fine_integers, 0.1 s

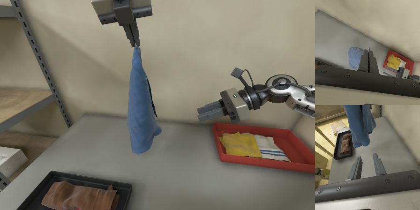R 473 -190 256, 25 83 -50, 96 -29 0, 29. L 534 12 470, 57 -15 -81, -4 -99 16, 2. Base. Head -6 32. Camera 129 -9 512, 85 -8 -52, -10 -100 0
47317,-18979,25621,-18497,-13713,-10622,2899,53395,1186,46955,28433,118,8940,180,0,0,0,-1000,5516

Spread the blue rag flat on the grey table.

47316,-18980,25622,-18497,-13713,-10622,2899,53390,1187,46964,28434,105,8941,0,-1,-1,-1,-995,5522
